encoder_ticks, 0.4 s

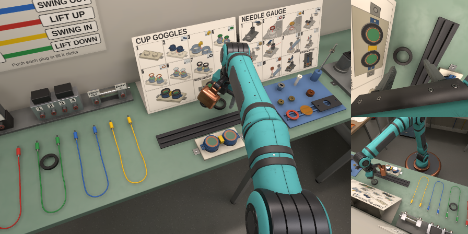R joints 18 9 93 0 77 -142, 715 -216 57, 0 0 -100, -83 -56 0, 73. Camera 152 186 821, 56 -21 -80, -30 -95 3
2256,2154,3109,2049,2928,431,73

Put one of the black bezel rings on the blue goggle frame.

2254,2183,3084,2049,2925,357,73
